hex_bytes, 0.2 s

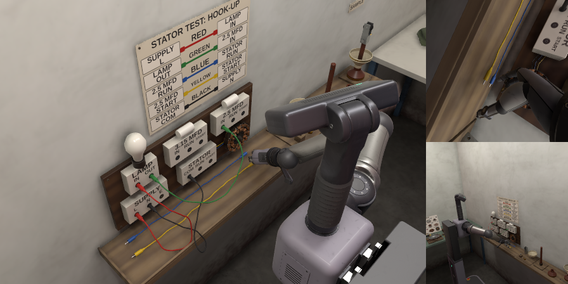R 163 1134 1088, 18 62 76, -98 16 10, 52, tips 13 -5 104, 12 83 105, 5 37 63, -8 34 56. Base. Camera 1181, -1 70 72, 100 1 0

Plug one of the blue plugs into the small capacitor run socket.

8068098078008008005C5800800800800800800800800800800800800800800800
